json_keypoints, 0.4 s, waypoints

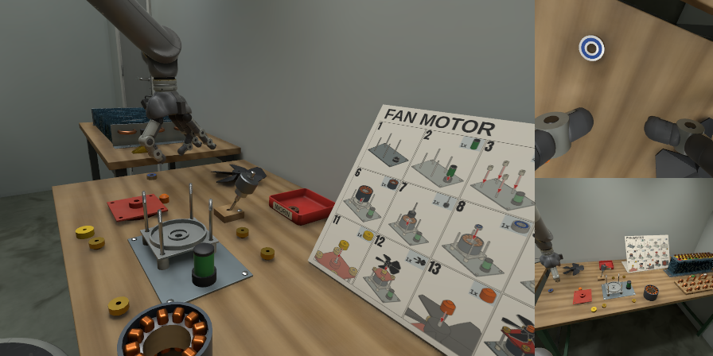R 608 -79 872, 5 -3 -100, 98 18 4, 45, tips 0 -40 165, 30 119 162, 0 28 160, -30 121 160. Camera 223 -852 1111, 66 67 -33, 73 -69 5
{"arm": {"points": [602.0, -75.3, 991.8, 576.3, -85.0, 870.6, 639.7, -73.4, 873.4], "thumb": [0.0, -39.8, 165.0], "index": [30.3, 118.9, 162.0], "middle": [0.0, 28.0, 160.2], "ring": [-30.3, 120.9, 160.4]}}

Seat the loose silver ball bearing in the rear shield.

{"arm": {"points": [562.6, -34.2, 966.9, 538.9, -32.1, 846.1, 594.0, -37.3, 847.9], "thumb": [0.0, -37.1, 163.0], "index": [30.3, 124.5, 156.4], "middle": [0.0, 23.9, 159.3], "ring": [-30.3, 125.6, 155.9]}}
